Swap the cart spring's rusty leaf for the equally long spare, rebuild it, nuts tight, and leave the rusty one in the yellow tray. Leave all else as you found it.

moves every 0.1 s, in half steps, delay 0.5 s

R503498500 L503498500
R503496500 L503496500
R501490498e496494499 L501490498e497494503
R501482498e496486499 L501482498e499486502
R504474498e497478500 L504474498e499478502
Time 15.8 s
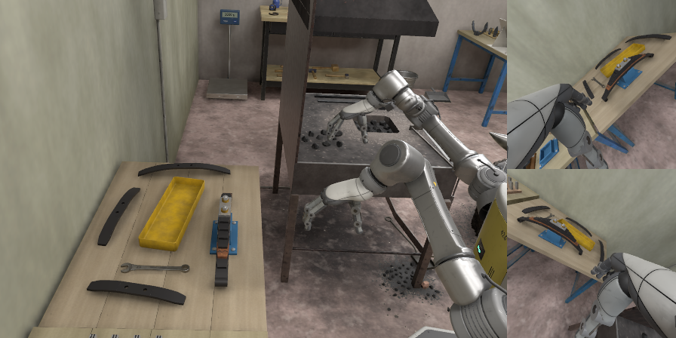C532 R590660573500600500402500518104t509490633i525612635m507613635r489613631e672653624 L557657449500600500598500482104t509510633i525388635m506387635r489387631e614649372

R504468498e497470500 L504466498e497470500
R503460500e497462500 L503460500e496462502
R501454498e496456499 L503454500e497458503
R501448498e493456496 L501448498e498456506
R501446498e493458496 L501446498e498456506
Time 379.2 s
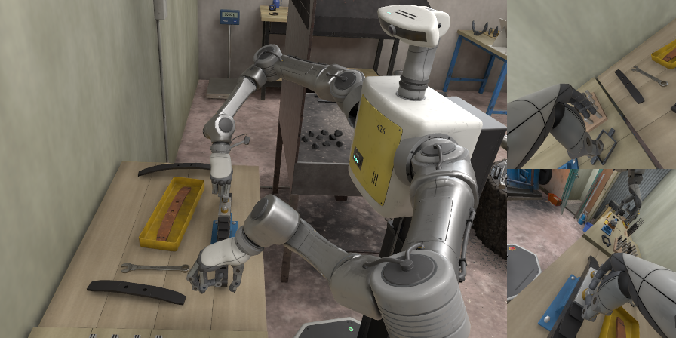C532 R486696528500600501494501400003t517537622i520565623m507548568r488546560e522608618 L488675413500600500600500502051t513483634i526416635m507416635r489456572e558600339

Rt499496501i500504501
Ri500505501
Ri500502500m500499502r500499502
Rt500499500i499500500m500499506r500499505
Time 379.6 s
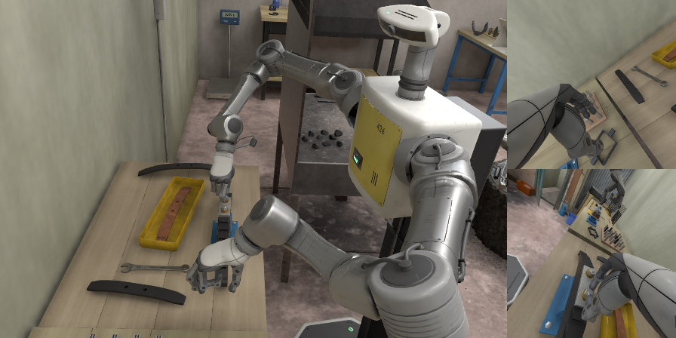C532 R486696528501600500480500402005t517536622i519566622m507548568r488546560e524606620 L488675413500600500600500502051t513483634i526416635m507416635r489456572e558600339

Rm500500506r501497507
Rt500499500i499500501m500500507r501498507
Rm500500506r501499506
Rm500500505r500500504
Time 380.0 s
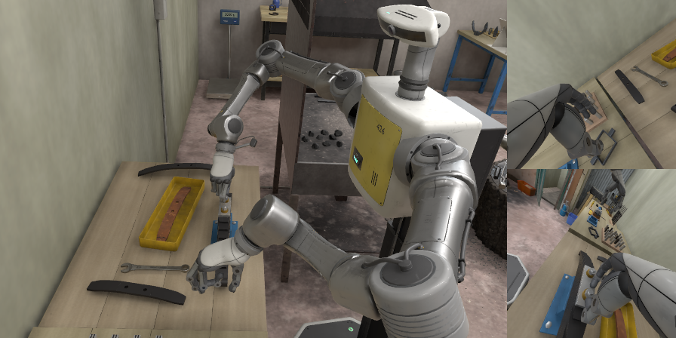C532 R486696528501600500481500402011t517532622i519570623m507548568r488546560e524606619 L488675413500600500600500502051t513483634i526416635m507416635r489456572e558600339

R503500500502498501500
R501500498502468501500m500500502e497532497
R501498498500424500500
R501500498500396500500
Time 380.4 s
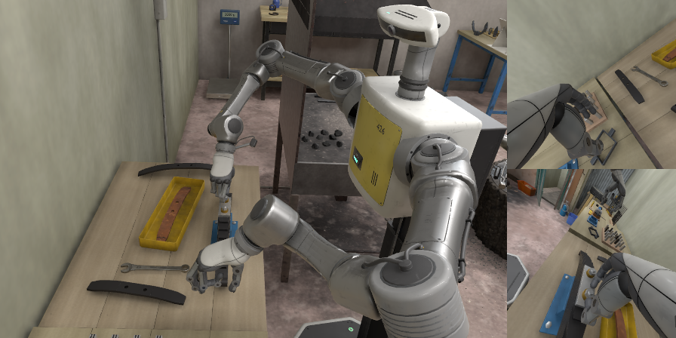C532 R486696528501600500481500402011t517531622i518570624m507547576r489543568e524606619 L488675413500600500600500502051t513483634i526416635m507416635r489456572e558600339

R501498496500388500500
R501498496501388498500
R501496496501388498500t500501500i500499500
R504498495503388500500t501504500i500495500
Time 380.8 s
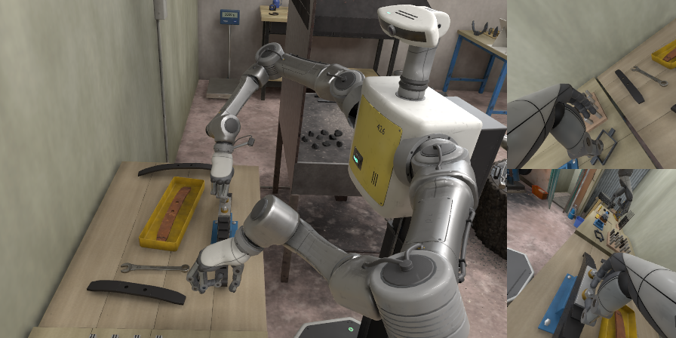C532 R486696528500600501498501400012t516531622i518570624m507547580r489543571e523609619 L488675413500600500600500502051t513483634i526416635m507416635r489456572e558600339

R505498497503390500500t501505500
R503496500503422500500t501505500i501495500
R502496501503466500500t501505500i501495500
Rt500502499i500498499
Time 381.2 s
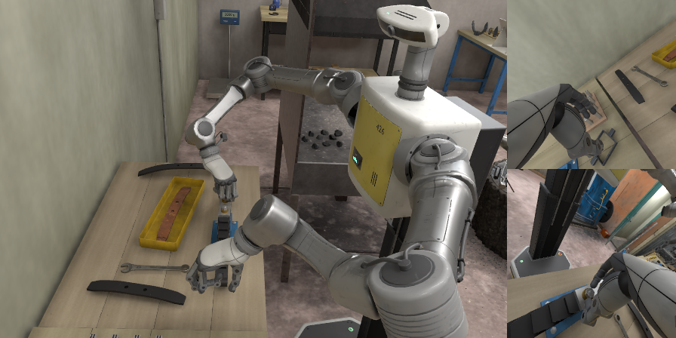C532 R486697527500600499572500430012t516531622i518570624m507547580r489543571e513618610 L488675413500600500600500502051t513483634i526416635m507416635r489456572e558600339

R503500503t501513495i502487493m500500498r500500498
Rt503523489i505477485m500500496r500500497
Rt503529486i506472482r500500497
R502500501500516500500t503529486i506474484m500500497r500500497
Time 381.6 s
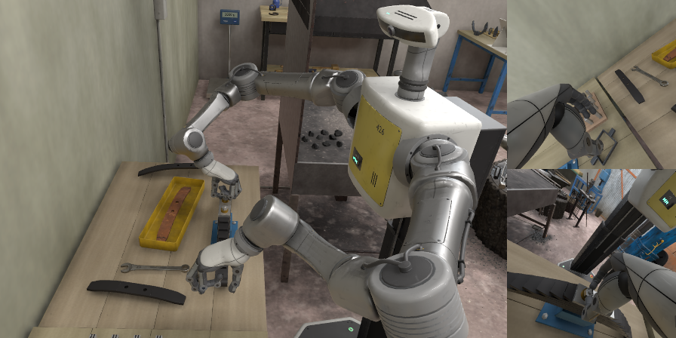C532 R486696526500600499599500488005t517536623i519566624m507547580r489543571e501620595 L488675413500600500600500502051t513483634i526416635m507416635r489456572e558600339

R502500501500538500500t503529486m500500497r500500497
R500500503500552500500t503529485m500500497r500500497
R499500504500558500500t504530485i506474483m500500497r500501497
R502500504500558500500t504529485m500500497r500501497
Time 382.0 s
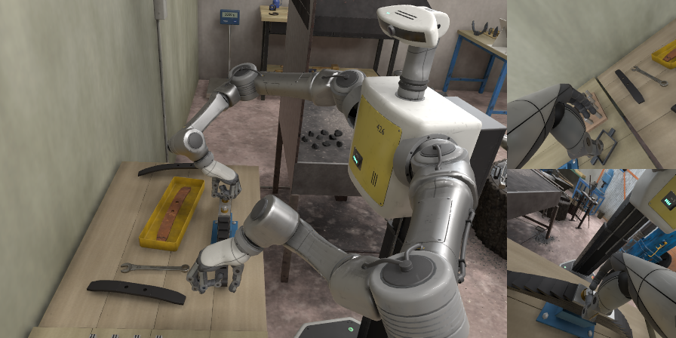C532 R486696527500600500599500489002t518537622i519564623m507547577r489543569e500620594 L488675413500600500600500502051t513483634i526416635m507416635r489456572e558600339

R502500504500558500500t504529485m500500497r500501497
R502500504500558500500t504530485m500500497r500501497
R502500504500558500500t503527487i505477486m500500497
R503502505500542500500t501513495i502489495m500500499r500500501
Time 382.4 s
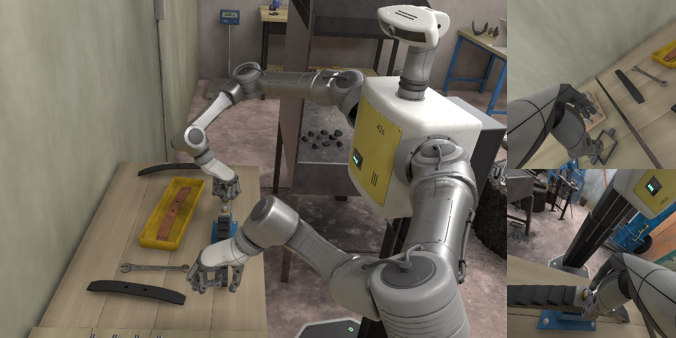C532 R486696526500600500592500462002t517537622i519563623m507547574r489543565e503620599 L488675413500600500600500502051t513483634i526416635m507416635r489456572e558600339

R505502507500520500500t500500499i500501500m500500502
Rt500499499
Ri500502500
Rt500498500
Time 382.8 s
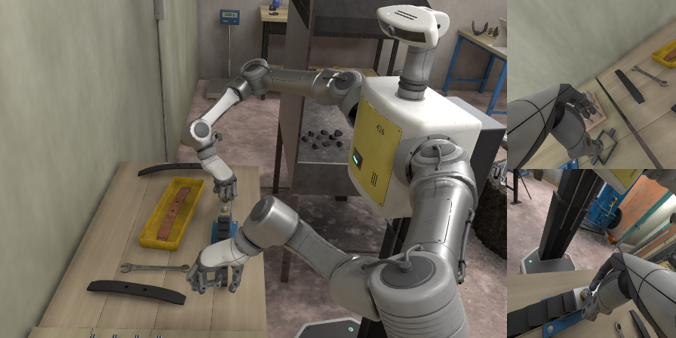C532 R485696526500600500569500428002t517537623i519563623m507547570r489545562e510620607 L488675413500600500600500502051t513483634i526416635m507416635r489456572e558600339

Rt500497500i500502500
Rt499494500i499505500m500500501r500499501
Rt499496500i499506500m500500505r500499505
Ri499506501m499500506r500499506
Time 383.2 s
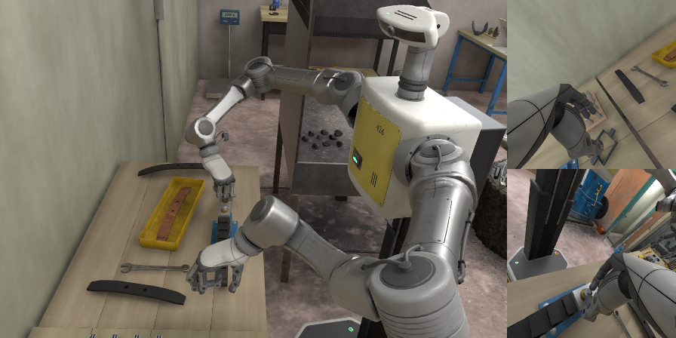C532 R485696527500600500559500419003t517536622i519564623m507547571r489545563e514619610 L488675413500600500600500502051t513483634i526416635m507416635r489456572e558600339

Ri500502501m499500506r500500506
Rm500500504r500500504
Ri500499500m500500502
Ri500499500m500500502
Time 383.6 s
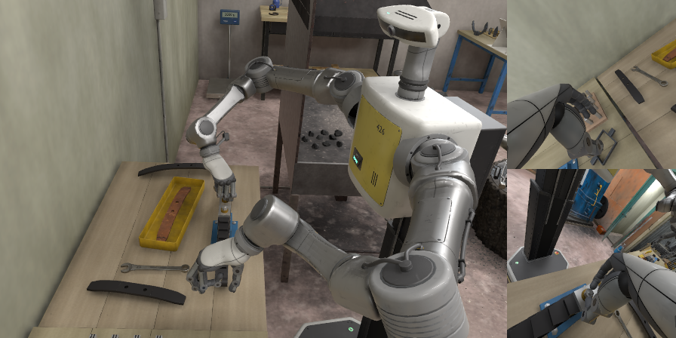C532 R486696527500600500558500419009t517532622i518568623m507547572r489544563e514619611 L488675413500600500600500502051t513483634i526416635m507416635r489456572e558600339

R503498500
hold
R503498500499478502500
R504498498499450502500i500499500
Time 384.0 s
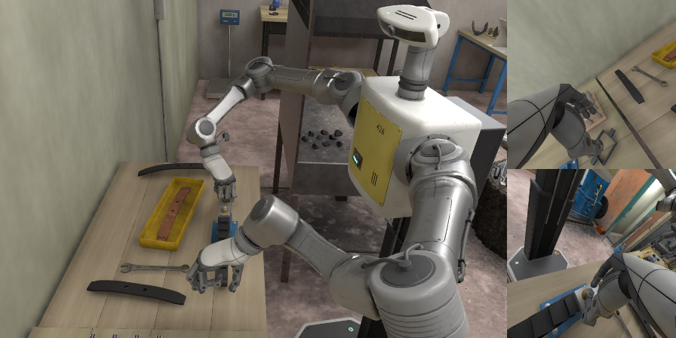C532 R486696527500600500558500419012t516531622i518571624m507547579r489544571e514619611 L488675413500600500600500502051t513483634i526416635m507416635r489456572e558600339

R503498497500434500500t500504500i500495500
R501498496501430498500t501505500e451502447
R503498497503448500500i501494500
Rt501505500i501494500
Rt501504500
R503498503t500507498i501493496m500500499
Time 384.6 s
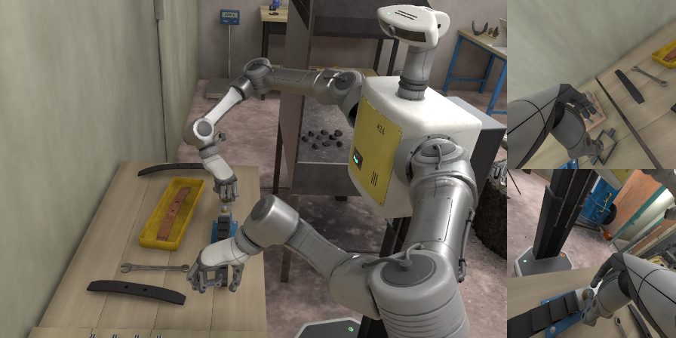C532 R486696527500600499572500430012t516531622i518571624m507547580r489544571e511620608 L488675413500600500600500502051t513483634i526416635m507416635r489456572e558600339

Rt501518493i503482490m500500497r500500497
Rt503527487i506474482m500500496
R502498501500516500500t503529485i506474482r500500497
R502498501500538500500t503530485i506473482m500500497r500500497
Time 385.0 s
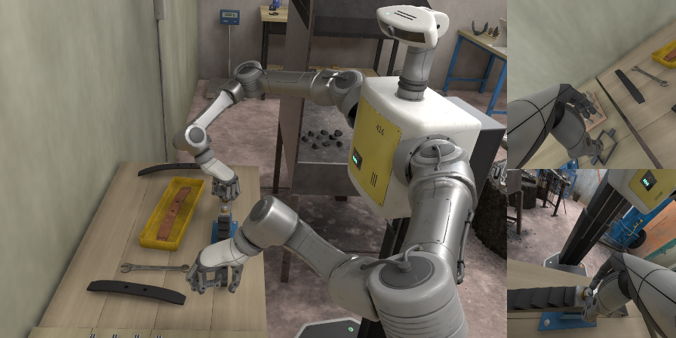C532 R486696527500600500591500459005t517536622i519566624m507547580r489544571e505620600 L488676413500600500600500502051t513483634i526416635m507416635r489456572e558600339

R500500503500552500500t503530485m500500497r500500497
R502500504499556502500t504530485m500500497r500500497
R502500504499558502500t503530485m500500497r500501497
R502500504498558499500t503530485m500500497r500501497
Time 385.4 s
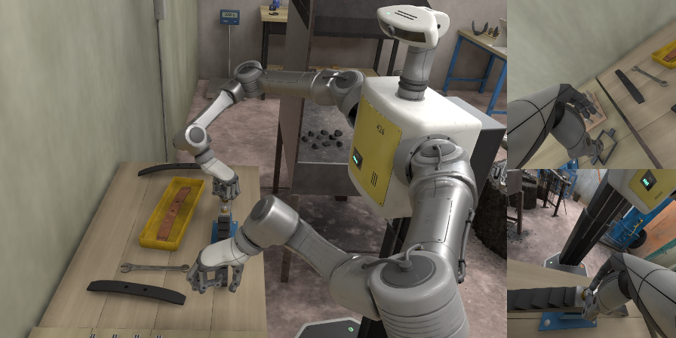C532 R486696527500600500591500459002t517537622i519563623m507547578r489544569e504620600 L488675413500600500600500502051t513483634i526416635m507416635r489456572e558600339

R503500505498558499500t504531484i505474483m500500497r500501497
R505502507500558500500t504529485i505476485m500500497
R509502508500542500500t501513495i502489495m500500499r499500500
R512502505500520500500t500499500i500501500m500500502r500500502
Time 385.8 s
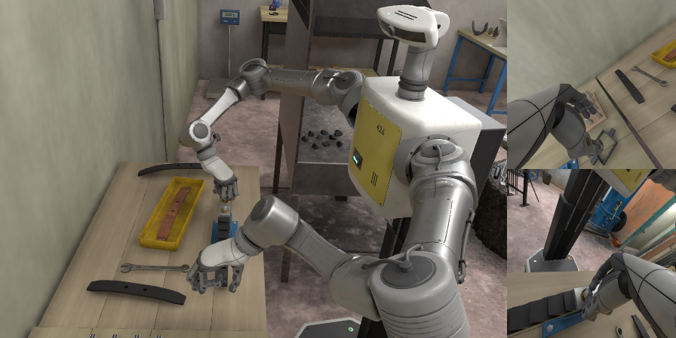C532 R486696526500600501573501432002t517537622i519563623m507547574r489544565e510619607 L488675413500600500600500502051t513483634i526416635m507416635r489456572e558600339

Rt499498500
Rt500498500i500502500
R509502505t500498500i500502501
Rt500498500i500503500
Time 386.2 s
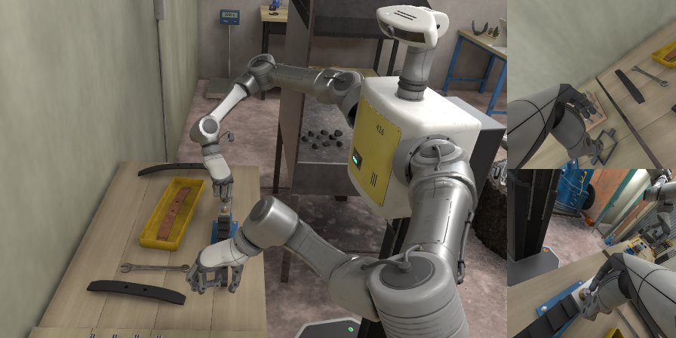C532 R484696526500600500539500408001t517537623i519561623m507547570r489545562e517616614 L488676413500600500600500502051t513483634i526416635m507416635r489456572e558600339

Rt499494499i500506500m500500501r500499501
Rt499496499i499507500m500500504r500499504
Ri499507501m500500506r500499506
Rt500501500i499502501m500500506
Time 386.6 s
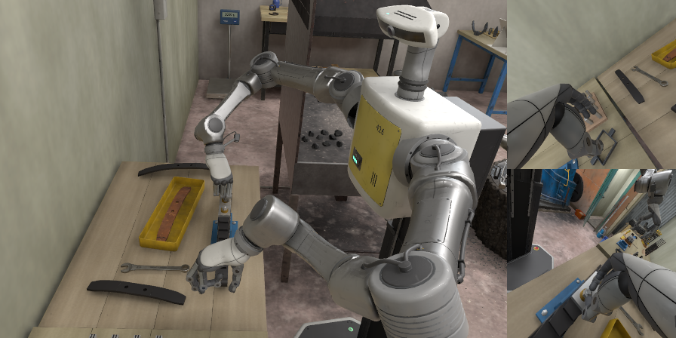C532 R485696527500600500531500405004t517535623i519563623m507547572r489545564e519615615 L488675413500600500600500502051t513483634i526416635m507416635r489456572e558600339

Rt500501500r500500504
Ri500498500m500500502
hold
hold
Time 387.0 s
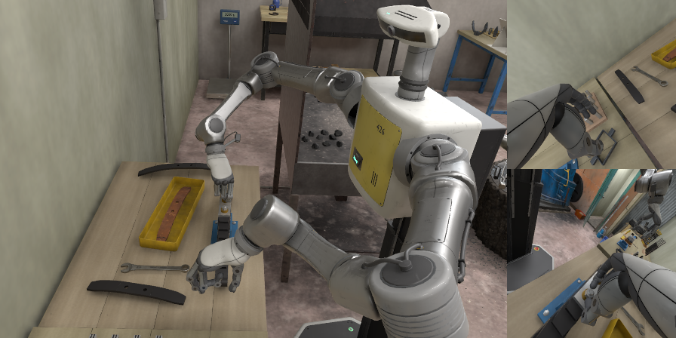C532 R486696527500600500531500405011t516530622i519569623m507547573r489544565e519616616 L488675413500600500600500502051t513483634i526416635m507416635r489456572e558600339

R501498498500462500500
R503498497500422500500t500502500i500498500
R502498494500406500500t501505500i501495500
R501498496500412500500
R503496497501444498500t501505500i501495500
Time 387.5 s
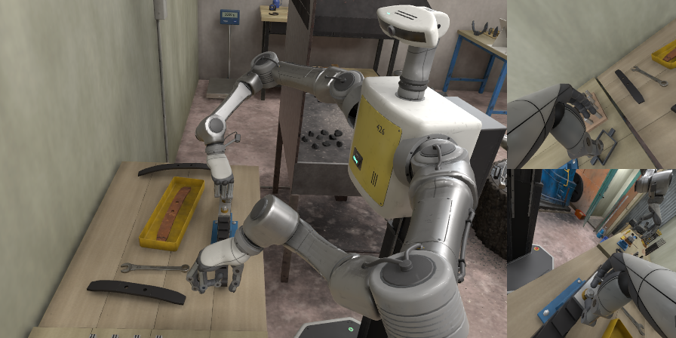C532 R486696527500600500531500405012t516531622i518571624m507547579r489544571e519616616 L488675413500600500600500502051t513483634i526416635m507416635r489456572e558600339

Rt501505500i500499500
Rt501505500
Rt501505498i501494497
Rt502516493i503483491m500500498r500500497
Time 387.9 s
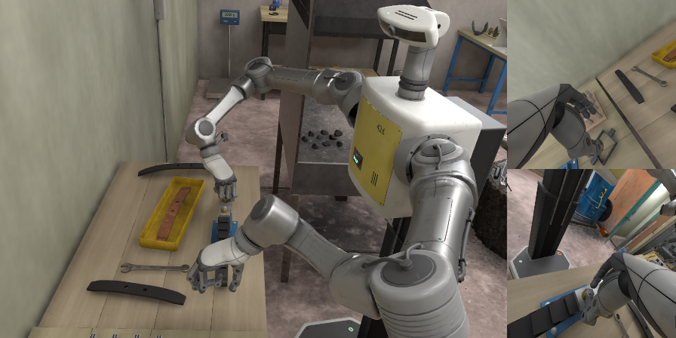C532 R486696527499600500569500428009t517532622i518569624m507547580r489544571e512619608 L488675413500600500600500502051t513483634i526416635m507416635r489456572e558600339

R503500500500504500500t503526487i505474484m500500496
R503498500500522500500t503525488i505477486r500500497
R503498500500544500500t503526487i505476486m500500497r500500497
R503498503500554500500t503527487m500500497r500500497
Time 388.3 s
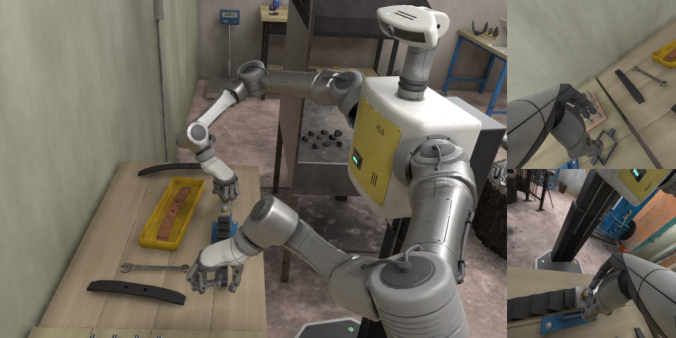C532 R486696527500600500585500447004t517537623i519566624m507547580r489544571e507620603 L488675413500600500600500502051t513483634i526416635m507416635r489456572e558600339

R503500503500556500500t503528486i505476486m500500497r500500497
R503500505500558500500t504530485m500500497r500501497
R505502507500558500500t504531484m500500497r500501497
R508502507500558500500t504532483i505476485m500500497r500501497
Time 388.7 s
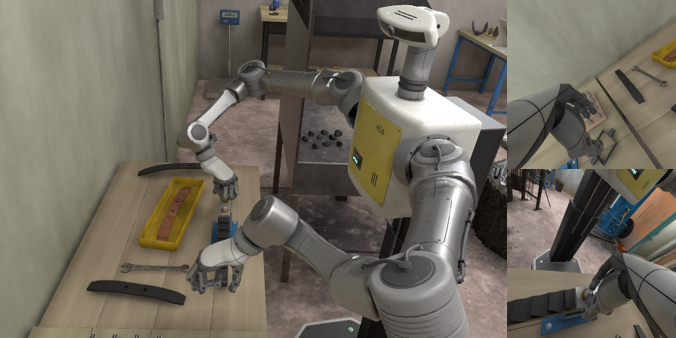C532 R486696527500600500581500441002t518537622i519564623m507547576r489544568e508620605 L488675413500600500600500502051t513483634i526416635m507416635r489456572e558600339

R512500505500554500500t503524488i504481489
R514500505498534499500t501508497i501494497m500500501r500500501
Rt500499500i500501500m500500502
R516502503t500499500i500502501
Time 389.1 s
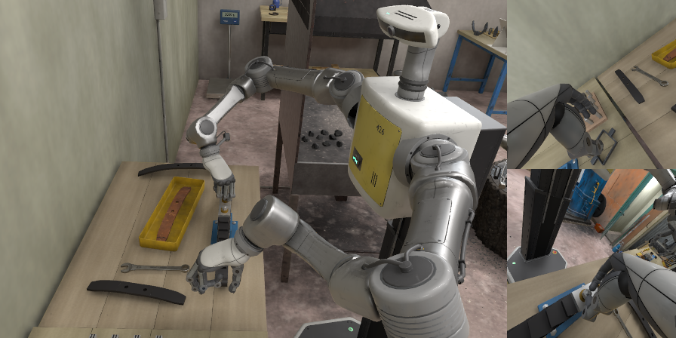C532 R485696526500600500552500414002t517536623i519562622m507547573r489544565e515618612 L488675413500600500600500502051t513483634i526416635m507416635r489456572e558600339

R513502503500502500500t500499500i500502501
Rt500499500i500502501
Rt499497500i499503500
Rt499494499i499507500m500500503r500499503
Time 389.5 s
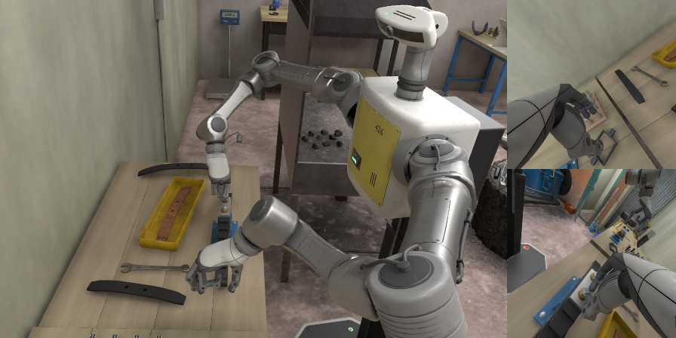C532 R484696527500600500519500402000t517537623i519561622m507547570r489545562e521615617 L488676413500600500600500502051t513483634i526416635m507416635r489456572e558600339

R503502500t499495499i498509500m500500505r500499505
Rt500498499i499506501m500500506r500499506
Ri500501501m500500505
Rt500501500r500500503
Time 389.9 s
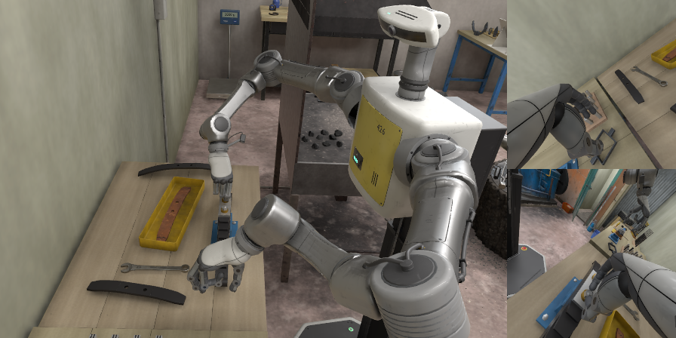C532 R486696527500600500517500401004t517535623i519564623m507547572r489545564e522615618 L489675413500600500600500502051t513483634i526416635m507416635r489456572e558600339

hold
hold
hold
R501500498500454500500e468516472
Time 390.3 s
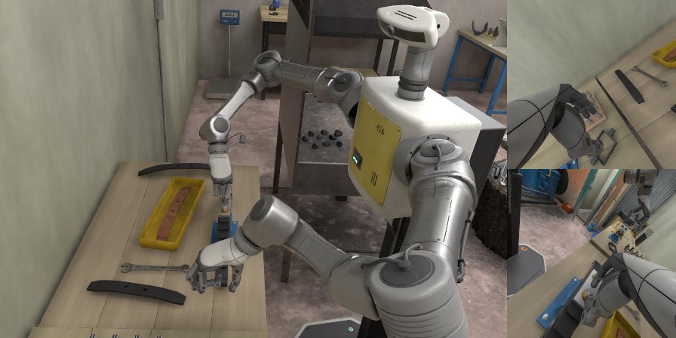C532 R486696527500600500517500401013t516530622i518572623m507547577r489544568e522615618 L488675413500600500600500502051t513483634i526416635m507416635r489456572e558600339

R501500498502406501500t500502500i500498500m500500501
R500500497500388500500t501505500i500495500
R501500496501394498500
R503498497501432498500t501505500i501495500
Rt501505500i500499500
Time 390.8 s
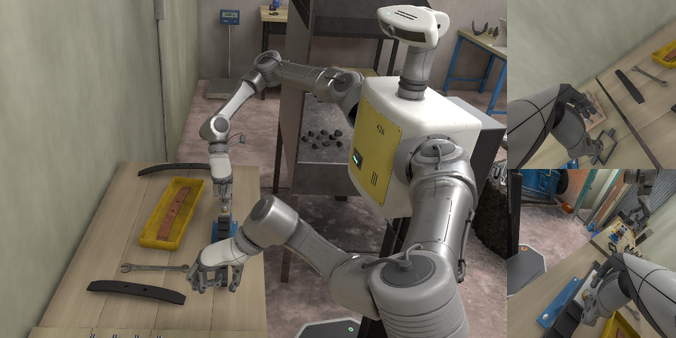C532 R486696527500600500517500401012t516531622i518571624m507547579r489544571e522615618 L488675413500600500600500502051t513483634i526416635m507416635r489456572e558600339

R504496501502496501500t500505498i501494497
Rt502516493i503483491m500500497r500500498
Rt503526487i506474484r500500497
R501498498500504500500t503528486i506474483m500500496r500500497
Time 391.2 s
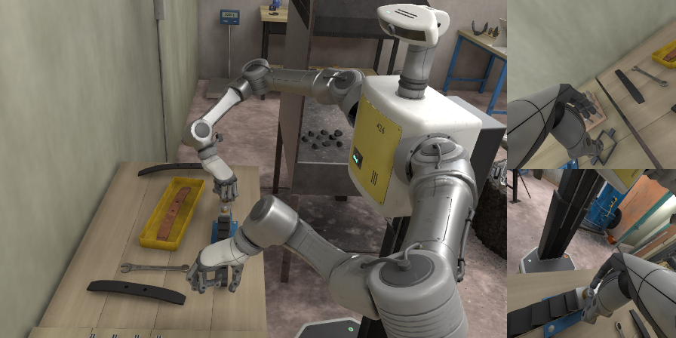C532 R486697527500600499579499438007t517534622i518567624m507546580r489544571e509620606 L488676413500600500600500502051t513483634i526416635m507416635r489456572e558600339

R502498501500522500500t503529486i506474484m500500496r500500497
R502498501500544500500t503529486r500500497
R502498501500554500500t503529486m500500497r500500497
R502500504500558500500t504529485m500500497r500500497
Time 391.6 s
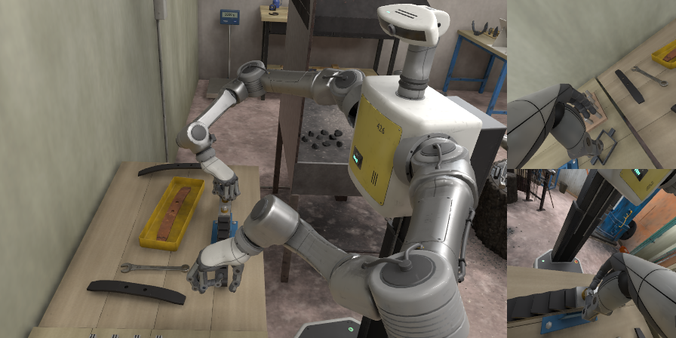C532 R486697527500600500585500447002t517537622i519565623m507546580r489544571e507620603 L488675413500600500600500502051t513483634i526416635m507416635r489456572e558600339

R502500504500558500500t504530484m500500497r500501497
R503502505500558500500t504531484m500500497r500501497
R506502505498558499500t504531484m500500497r500501497
R510500506498554499500t503523489i504481489r500500499
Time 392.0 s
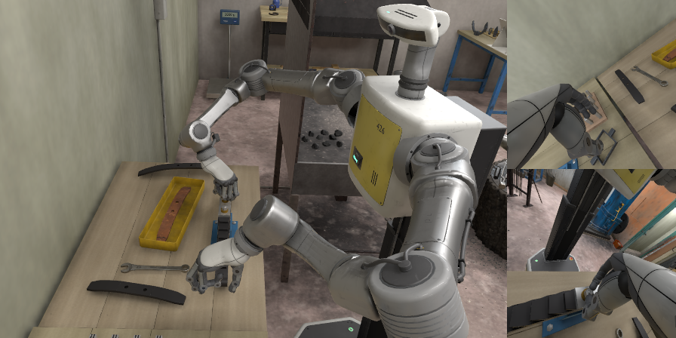C532 R486696527500600500575500434002t518537622i519564623m507547575r489544567e510620606 L488675413500600500600500502051t513483634i526416635m507416635r489456572e558600339

R513500506500534500500t501508497i501494497m500500501r500500501
R514502505t500499500i500501500
Rt500498500i500502501
hold
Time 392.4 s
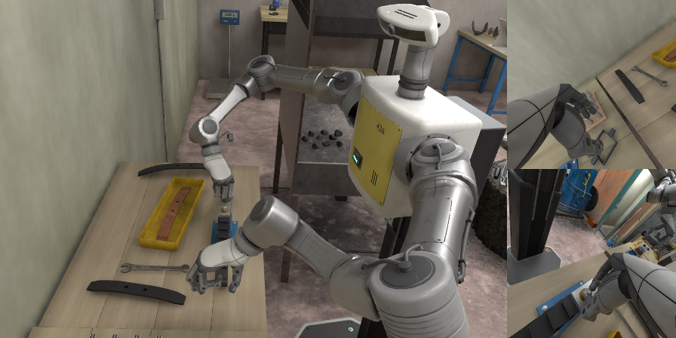C532 R485696526500600500542501409001t517537623i519562622m507547571r489545563e517617613 L488676413500600500600500502051t513483634i526416635m507416635r489456572e558600339

Rt500499499i500502500
Rt500497500i500503500
Rt499495500i499506500m500500503r500499503
Ri499507501m500500506r500499505
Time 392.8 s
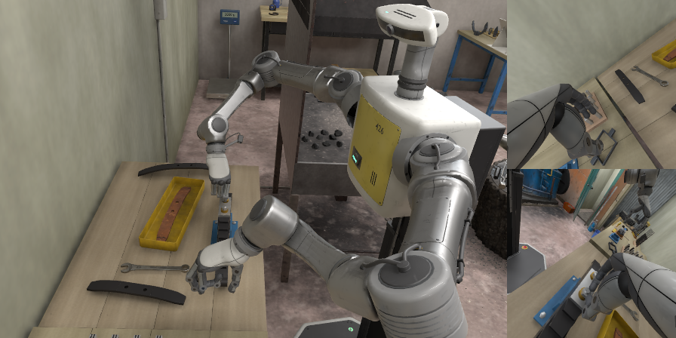C532 R484696527499600500518500402001t517536623i519561622m507546570r489545563e521615617 L488676413500600500600500502051t513483634i526416635m507416635r489456572e558600339

Rt500498500m499500507r500499506
Ri500501500m499500505r500500505
Ri500499500m500501503
Rm500501502r500500502
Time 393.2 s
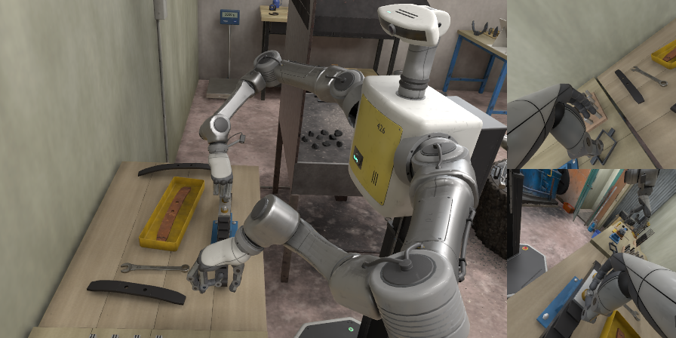C532 R486696527500600500518500402006t517534622i519565623m507547571r489545563e522615617 L488675413500600500600500502051t513483634i526416635m507416635r489456572e558600339

hold
hold
R503490500i500501500
R503480500
